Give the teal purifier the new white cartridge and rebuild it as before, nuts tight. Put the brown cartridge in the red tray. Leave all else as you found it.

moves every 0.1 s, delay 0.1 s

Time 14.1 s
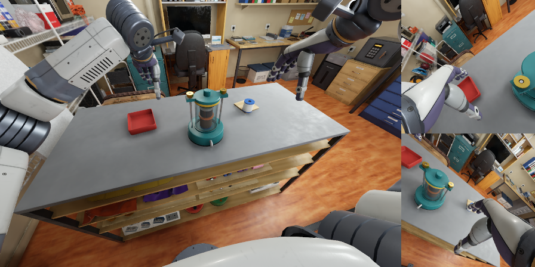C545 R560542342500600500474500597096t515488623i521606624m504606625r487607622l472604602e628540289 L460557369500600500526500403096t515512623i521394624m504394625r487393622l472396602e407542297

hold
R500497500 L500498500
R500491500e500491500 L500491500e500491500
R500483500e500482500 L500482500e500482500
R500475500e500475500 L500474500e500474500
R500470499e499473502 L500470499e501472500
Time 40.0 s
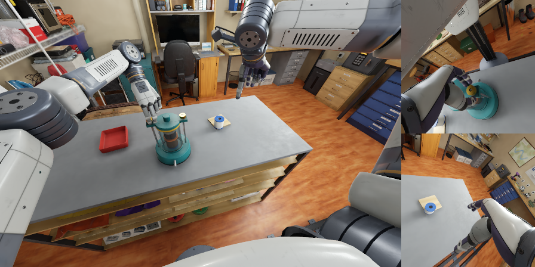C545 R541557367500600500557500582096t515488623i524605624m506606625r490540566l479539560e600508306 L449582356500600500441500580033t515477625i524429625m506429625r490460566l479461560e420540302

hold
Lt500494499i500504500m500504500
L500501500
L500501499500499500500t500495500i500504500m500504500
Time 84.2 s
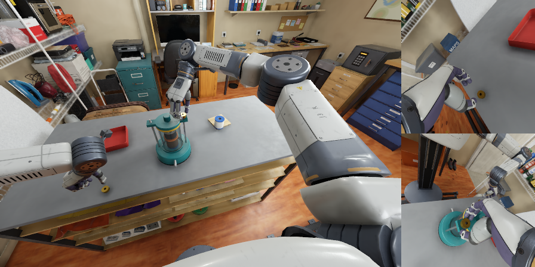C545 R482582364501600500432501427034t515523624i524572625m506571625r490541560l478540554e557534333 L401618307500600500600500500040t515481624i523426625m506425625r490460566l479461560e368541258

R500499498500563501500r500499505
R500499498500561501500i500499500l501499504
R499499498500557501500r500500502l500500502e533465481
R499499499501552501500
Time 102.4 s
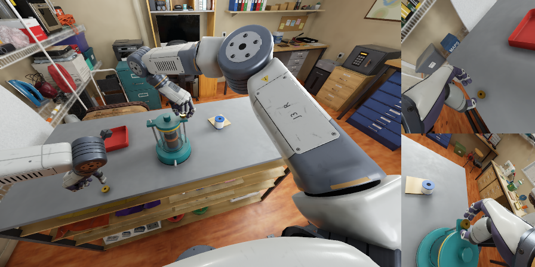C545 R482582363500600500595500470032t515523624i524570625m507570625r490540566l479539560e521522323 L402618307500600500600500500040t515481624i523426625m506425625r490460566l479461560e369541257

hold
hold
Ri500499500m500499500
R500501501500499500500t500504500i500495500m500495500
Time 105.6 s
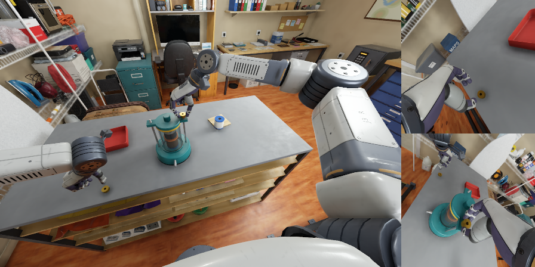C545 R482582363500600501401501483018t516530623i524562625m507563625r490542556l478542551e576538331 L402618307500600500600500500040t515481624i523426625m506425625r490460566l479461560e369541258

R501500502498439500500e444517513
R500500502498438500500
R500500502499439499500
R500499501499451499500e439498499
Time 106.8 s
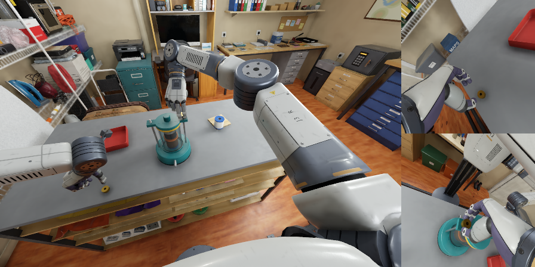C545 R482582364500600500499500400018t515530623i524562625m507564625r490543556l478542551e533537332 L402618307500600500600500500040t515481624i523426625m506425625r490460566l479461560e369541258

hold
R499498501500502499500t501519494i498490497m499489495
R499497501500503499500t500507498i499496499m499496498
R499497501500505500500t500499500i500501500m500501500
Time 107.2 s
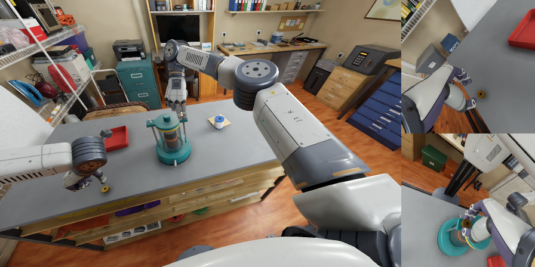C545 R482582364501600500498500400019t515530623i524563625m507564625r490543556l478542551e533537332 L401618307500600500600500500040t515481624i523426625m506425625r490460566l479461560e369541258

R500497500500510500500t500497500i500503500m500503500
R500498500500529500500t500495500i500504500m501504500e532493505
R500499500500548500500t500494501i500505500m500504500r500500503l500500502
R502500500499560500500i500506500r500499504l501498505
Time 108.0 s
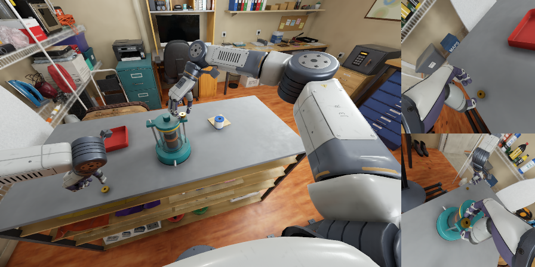C545 R482582364501600500408501460033t515523625i524571625m507570626r490540563l479540557e569531331 L401618307500600500600500500040t515481624i523426625m506425625r490460566l479461560e368541258

R500499499500559501500r500500502l500500502e533461479
R500499499500554502500r500500502
R499500499500550501500e498443474
R499500499500546501500r500499501
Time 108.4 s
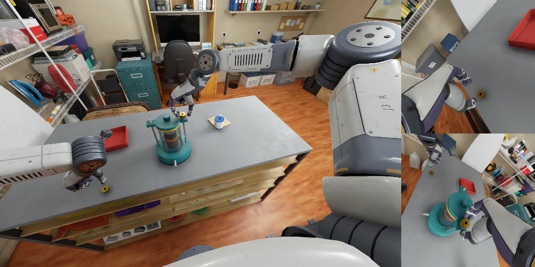C545 R482582364500600500405500531033t515523625i524570625m507570626r490541565l478540559e577515323 L401618307500600500600500500040t515481624i523426625m506425625r490460566l479461560e368541258

R499500499500542500500r500499501l501499501e463435468
R499499499500539500500
R500499500500538500500e448450466
R500500500500540500500e455468474
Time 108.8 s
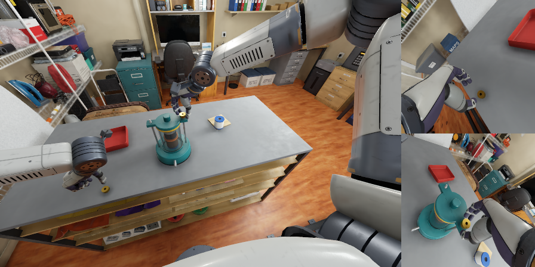C545 R482582363500600500433500575033t515523625i524570625m507570626r490540566l479539560e561492311 L402619307500600500600500500040t515481624i523426625m506425625r490460566l479461560e369541258

R500500501500543500500e465485486
R500500501500546501500e473498498
R499500501500552501500e477510510
R498500500500558500500e476522521
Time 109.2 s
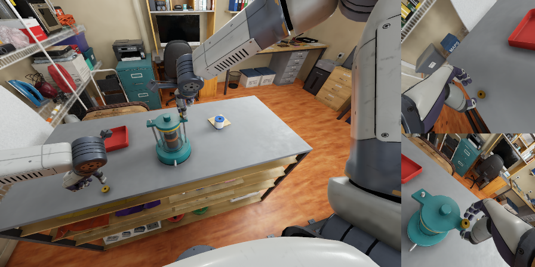C545 R482582364500600500487500599033t515523625i524570625m507570626r490540566l479539560e550490308 L401618307500600500600500500040t515481624i523426625m506425625r490460566l479461560e369541258

R498500500500562500500e473534528
R499501500500563500500e473543532
R499501500500563500500e472551533
R500501500499563500500e468548526
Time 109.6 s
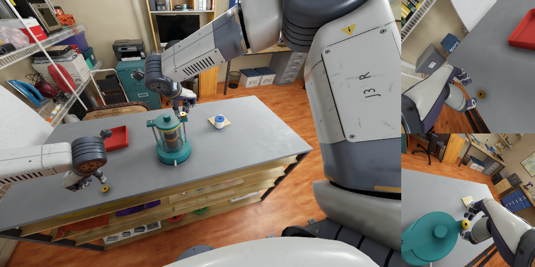C545 R482581364500600502563499578033t515523625i524570625m507570626r490540566l479539560e540504320 L402618307500600500600500500040t515481624i523426625m506425625r490460566l479461560e369541258

R501502500498563500500
R500502500499563500500
R499501499499562500500
R500501499499560500500e467526500
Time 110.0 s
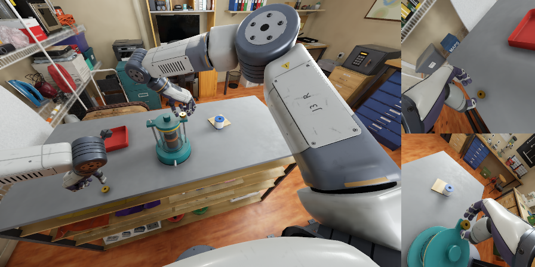C545 R482581364500600501600500506033t515523625i524570625m507570626r490540566l479539560e527518324 L402618307500600500600500500040t515481624i523426625m506425625r490460566l479461560e369541258

R501501500499542500500e476514497
R500500501500520500500
hold
hold
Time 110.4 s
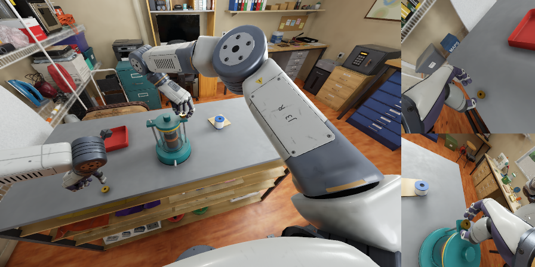C545 R482582364500600500595500469033t515523625i524570625m507570626r490540566l479539560e521522323 L402618307500600500600500500040t515481624i523426625m506425625r490460566l479461560e369541258

hold
Rt500506500i500496500m499494500
R500501501
R500501500500499500500i500496500
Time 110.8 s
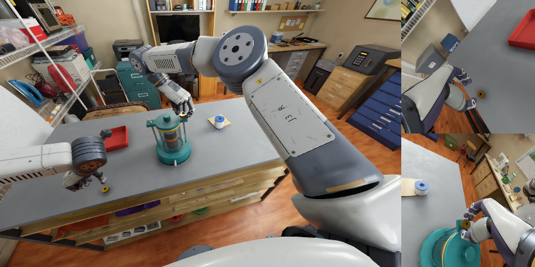C545 R482582364500600500595500469026t515527625i524568625m506566626r490540566l479539560e521522323 L402618307500600500600500500040t515481624i523426625m506425625r490460566l479461560e369541258

R500502500500498500500t500505500i500496500m500494500
Rt501500500i500496501m500499500
R500501500500497500500i500496500e503501502
R500501500500495500500i500494500e505502503
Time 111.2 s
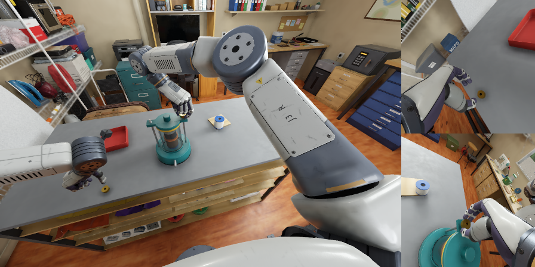C545 R482582364500600500596500472022t515528625i524564626m506565626r490540566l479539560e521522323 L402618307500600500600500500040t515481624i523426625m506425625r490460566l479461560e369541258

R500501500500490500500t500512497i499495498m500493497r500500499l500500499e507501504
R500501500500475500500t501521494i498492497m500489496r500500497l500500497e516499506
R499500500501458500500t501523493i498492497m500489496l501500497
R500499500501447500500t501521493r500500497
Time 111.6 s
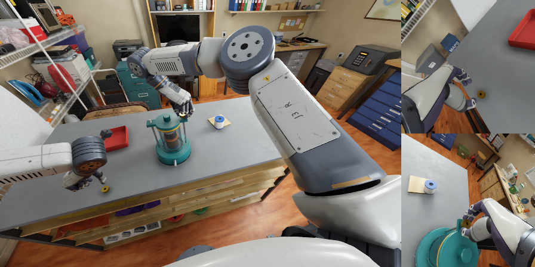C545 R482582364500600500600500502018t516530624i524562625m506563625r490540564l479539557e527521325 L402618307500600500600500500040t515481624i523426625m506425625r490460566l479461560e369541258

R500499500500445500500t501523492i498490497m500488495r500500497l501501497
R501500500500445500500t501525491i498489496m500486495
R501500500500445500500t501528489i498487495m499485493r500500497
R501500500500444500500m499485494r500500497l500500498
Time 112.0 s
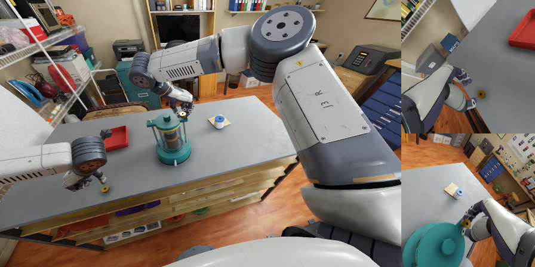C545 R482582364500600501574500568018t516530624i524562625m506563625r491540561l480540555e541514326 L402618307500600500600500500040t515481624i523426625m506425625r490460566l479461560e369541258

R501500500500444500500l500500498
R501499500500444500500r500501497l500500498
R501500500500445500500e554506501
R501500500499445500500
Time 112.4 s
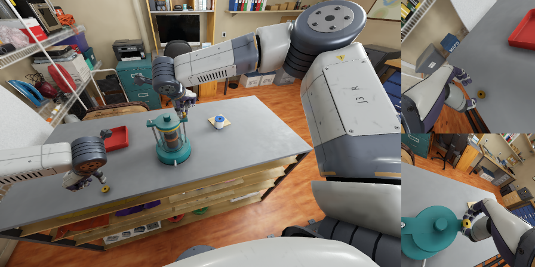C545 R482582363500600500509499600017t516531624i524562625m506563625r491540558l479540552e560514326 L402618307500600500600500500040t515481624i523426625m506425625r490460566l479461560e369541258

R501500500499445501500r499501499l500501499e551515498
R501500500499447501500
R501500501500448501500
R501500501500450501500m500485493r500501499l500501499
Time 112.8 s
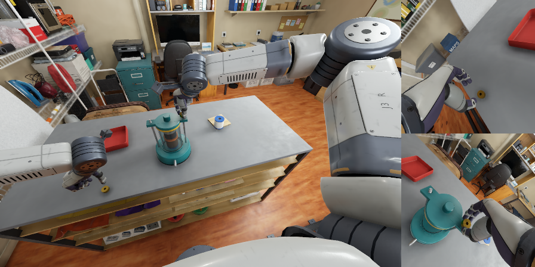C545 R482582363500600500441500581017t515531624i524562625m506563626r490541557l479541552e577521326 L401618307500600500600500500040t515481624i523426625m506425625r490460566l479461560e369541258

R501500501499452501500
R500500501499462501500e509522504
R500500501500478501500r500502499
R500500501500492500500
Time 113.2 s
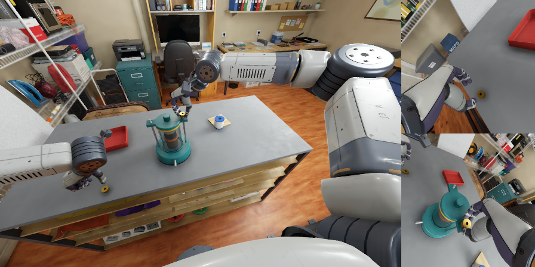C545 R482582363499600500409499542017t515531624i525562625m506563626r490542556l478542551e582529327 L401618307500600500600500500040t515481624i523426625m506425625r490460566l479461560e369541257

Rt502524491i497489496m499486494
Rt501519493i498492497m500489495
hold
hold
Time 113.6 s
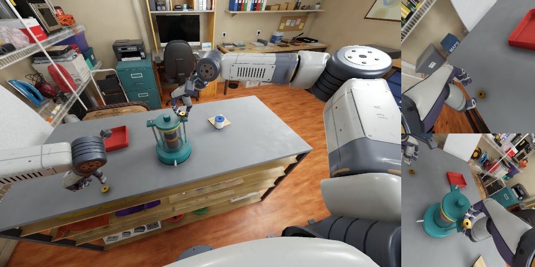C545 R482582364500600500409500541018t515531624i524562625m506564626r490543556l478542551e582529327 L402618307500600500600500500040t515481624i523426625m506425625r490460566l479461560e369541258

Rt501519494
R501501501
hold
hold
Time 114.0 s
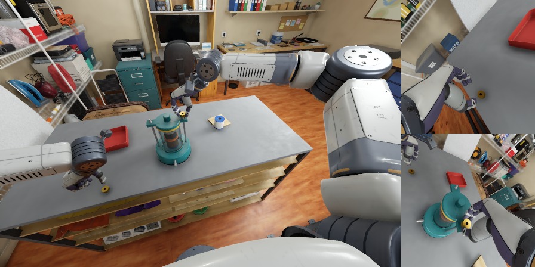C545 R482582364500600500409500541018t515530624i524562625m507564626r490543556l478542551e582530327 L402618307500600500600500500040t515481624i523426625m506425625r490460566l479461560e369541258

Rt502522492i498490497m499487495
Rt502525491i498489497m499486494
R501499501t502528489i497488496m499485493 L500499500
R500495501 L500491500
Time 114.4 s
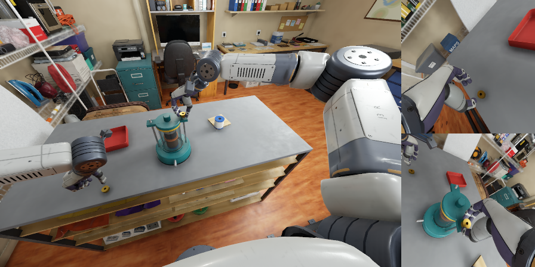C545 R482582364500600500409500541017t515531624i525562625m506564626r490543556l478542551e582530327 L402618307500600500600500500040t515481624i523426625m506425625r490460566l479461560e369541258

R500490501i497487495 L501481501500501500500
R500482501 L505472504500506500500
R501476500 L510469508500512500500
R508475493500498500500t502524491i498489496m500486494 L513472510500517501500
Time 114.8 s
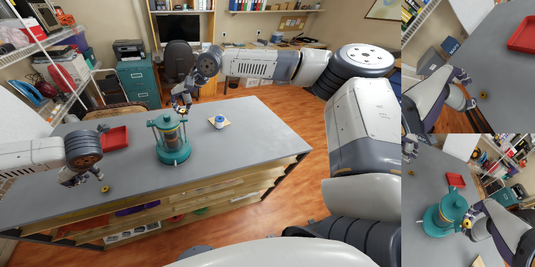C545 R482576364500600500409500542017t514531624i524562625m506563625r490543556l478542551e582528327 L403609309500600500600500493040t515481624i523426625m506425625r490460566l479461560e368537256

R516479485500496500500t502520493i498491497m500488495 L514478512500520500500e504485500
R523497478500493500500t502523492i498490497m500487495 L515482512500521500500e504486500
R527519475500491500500t503526490i498488496m500485494 L516483513500521500500e502489499
R525538477499491500500t503527489m499485493e529519491 L516483512500521500500e501493498
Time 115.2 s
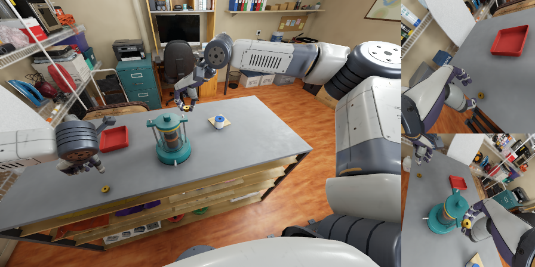C545 R489574357500600500406500534017t514531624i524562625m506564626r490543556l478542551e590529323 L409601313500600500594500467040t515481624i523426625m506425625r490460566l479461560e369532256

R522547481499491500500t502520493i498491497m499487495e524521493 L515483513500521500500e501493498
R519551482500491500500t502519494m499488495e520523494 L515483513500521500500e501492497
R518552482500490500500t502518494e519525494 L515483513501521500500e501493497
R518551483500490500500e517525494 L515483512501520500500e500494496
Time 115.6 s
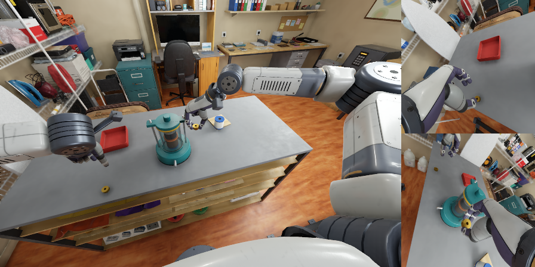C545 R497593349500600500403500523017t515531624i524562625m505564626r490543556l478542551e599537320 L415595318500600500582500442040t515481624i523426625m506425625r490460566l479461560e370529255

R519551483499491500500e515524494 L515482512500520500500e500494496
R519551483499491500500e514524493 L515484512500521500500e500495496
R519551483500491500500e513523493 L515483513500521500500e500495496
R518549483500491500500e511522493 L515483513500521499500e500495496
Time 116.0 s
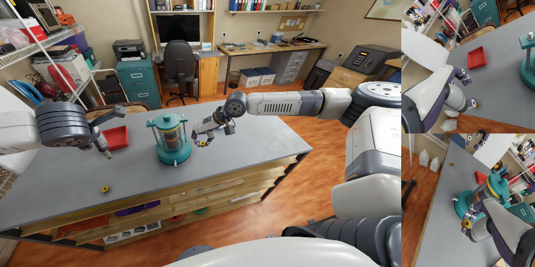C545 R504613343500600499401500510017t515531624i524562625m505564626r490543556l478542551e605546318 L420589323499600500563501422040t515481624i523426625m506425625r490460566l479461560e370527254

R517546484500491500500e509520494 L515483513500520499500
R513537487500493500500 L515483512500521500500
R511529490500495500500 L515483513501521500500
R506516495500497500500t502520493 L515484512500521500500
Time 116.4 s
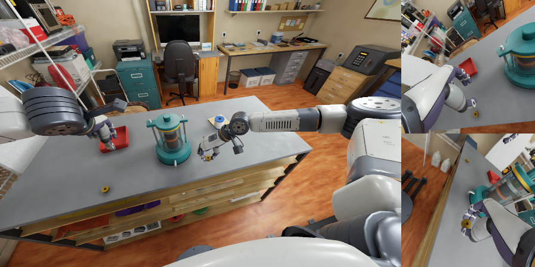C545 R510628338500600500400500501017t515531624i524562625m505564626r490543556l478542551e607553316 L426582328499600500539500408040t515481624i523426625m506425625r490460566l479461560e370525253

R502507498t502519494 L515484512500520499500
L516485513500521500500
L517488514501521500500
L518491515500521500500
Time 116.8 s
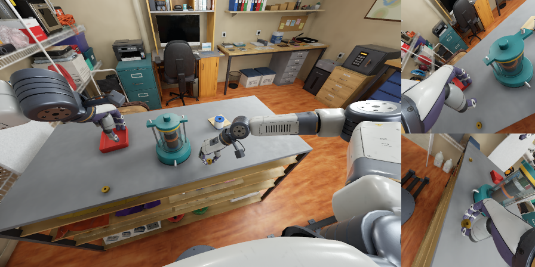C545 R511630337500600499400500499017t515531624i524562625m505563626r490543556l478542551e608554316 L432577333499600500512501401040t515481624i523426625m506425625r490460566l479461560e371525254

L518492515500521499500e505498508
L518494515500521499500
L519496515501521500500
L520498516501521500500
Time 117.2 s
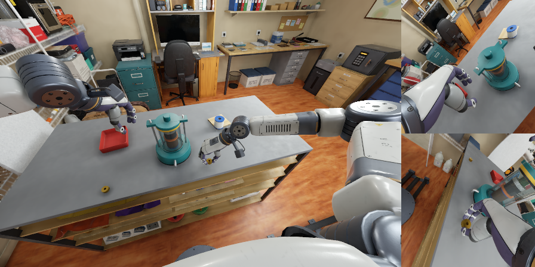C545 R510629337500600499400500499017t515531624i524562625m505563626r490543556l478542551e608554316 L439574338500600500485500401040t515481624i523426625m506425625r490460566l479461560e373525258

L520500517500521500500
L520500517500521500500
L520501517500520500500
L520500517500521499500
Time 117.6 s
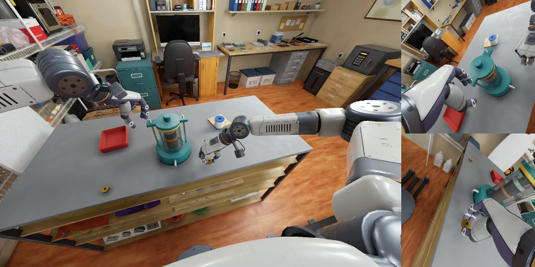C545 R510629337500600499400500499017t515531624i524562625m505563626r490543556l478542551e608554315 L447574345500600501458500409040t515481624i523426625m506425625r490460566l479461560e376527265

L520500516500521500500e513505521
L520500516501521500500
L520500516501521500500
L520501517500521500500
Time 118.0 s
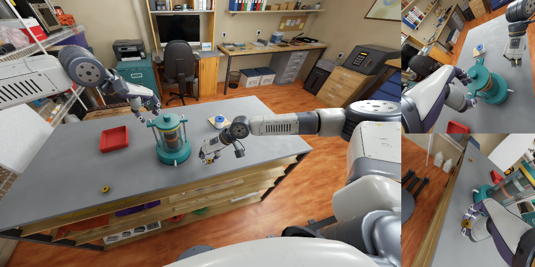C545 R510630337500600499400500499017t515531624i524562625m505563626r490543556l478542551e608554316 L455574351500600501435501424040t515481624i523426625m506425625r490460566l479461560e381530274

L520500517500521500500
L520500516500520500500
L519500515500519500500
L515500513500516500500
